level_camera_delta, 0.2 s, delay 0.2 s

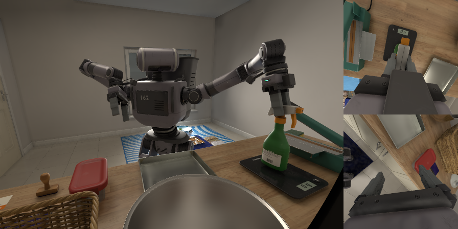R -223 174 682, 22 83 -51, -13 -49 -86, 94. L 364 129 522, 13 95 -27, -89 0 -45, 28. Camera 358, 0 25 97, 100 2 0

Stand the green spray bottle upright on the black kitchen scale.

R465551434486549457500 L501515499500500500490
